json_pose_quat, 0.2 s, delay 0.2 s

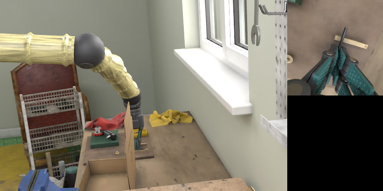R 822 -220 33, -1 -1 -100, 87 -48 0, 3. Base. Camera -84 -1774 720, 51 82 -25, 83 -54 -9
{"arm": {"position": [0.822, -0.220, 0.033], "rotation": [0.002, 0.862, 0.508, -0.006], "gripper": 0.003}, "base": [0.000, 0.000, 0.000]}

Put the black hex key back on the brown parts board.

{"arm": {"rotation": [0.001, 0.862, 0.508, -0.005], "gripper": 0.015}}
